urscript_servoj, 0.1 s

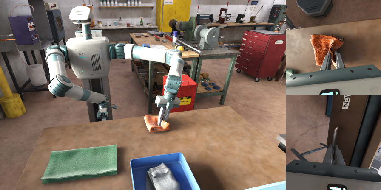R joints 83 -11 -135 112 -153 98 55, 529 70 727, 82 0 -57, 57 0 82, 12. L joints 92 56 -98 82 102 -78 -152, 662 407 880, 2 -20 -98, -7 98 -20, 17. Torso joints 645. Base. Camera 1407 147 1499, -86 17 -49, 20 98 0
servoj([1.4477, -0.1862, -2.3535, 1.9587, -2.6722, 1.7063, 0.9525]) # right
rq_move(232) # right
servoj([1.6126, 0.9718, -1.7085, 1.4273, 1.7843, -1.3639, -2.6468]) # left
rq_move(222) # left
set_torso([0.645])
set_base([0.000, 0.000, 0.0000])

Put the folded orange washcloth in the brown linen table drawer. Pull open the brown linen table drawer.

servoj([1.4475, -0.1826, -2.3541, 1.9634, -2.6716, 1.6984, 0.9521]) # right
rq_move(255) # right
servoj([1.6052, 0.9706, -1.7152, 1.4313, 1.7714, -1.3566, -2.6417]) # left
rq_move(238) # left
set_torso([0.644])
set_base([0.000, 0.000, 0.0002])
